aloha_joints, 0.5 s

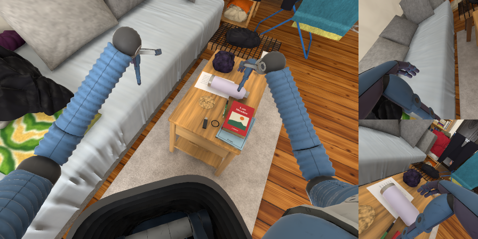R joints 12 35 8 108 26 -74 37, 673 -524 163, 14 19 -97, 87 -49 2, 116, tips 15 -27 139, 23 111 142, 6 111 142, -11 112 137. L joints 49 10 -45 101 9 -96 45, 754 -33 244, 0 0 -100, -100 0 0, 116, tips 15 27 139, 23 -111 142, 6 -111 142, -11 -111 137. Torso joints 223. Camera 123 -9 815, 51 -20 -84, -28 -96 5
[0.857, 0.174, -0.779, 1.755, 0.156, -1.674, 0.791, 1.00, 0.015, 0.027, 0.139, 0.023, -0.111, 0.142, 0.006, -0.111, 0.142, -0.011, -0.111, 0.137, 0.214, 0.602, 0.145, 1.891, 0.453, -1.295, 0.653, 1.00, 0.015, -0.027, 0.139, 0.023, 0.111, 0.142, 0.006, 0.111, 0.142, -0.011, 0.112, 0.137, 0.223]

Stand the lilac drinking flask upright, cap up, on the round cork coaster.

[0.857, 0.174, -0.779, 1.756, 0.155, -1.675, 0.791, 1.00, 0.015, 0.027, 0.139, 0.023, -0.111, 0.142, 0.006, -0.111, 0.142, -0.011, -0.111, 0.137, 0.309, 0.456, 0.118, 1.754, 0.241, -1.256, 0.862, 1.00, 0.015, -0.027, 0.139, 0.023, 0.111, 0.142, 0.006, 0.111, 0.142, -0.011, 0.111, 0.137, 0.223]
